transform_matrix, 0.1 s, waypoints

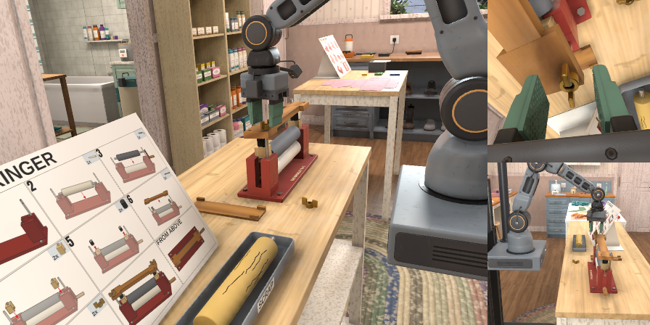R 469 5 202, 0 0 -100, -96 26 0, 43. Base. Camera 145 838 420, 40 -85 -34, -91 -40 -6
matrix: -0.263 -0.965 0.001 0.469 -0.965 0.263 -0.005 0.005 0.004 -0.002 -1.000 0.202; gripper: 0.043
base: 0.000 0.000 0.000

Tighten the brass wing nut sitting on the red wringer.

matrix: -0.259 -0.966 0.001 0.469 -0.966 0.259 -0.005 0.005 0.004 -0.003 -1.000 0.201; gripper: 0.046
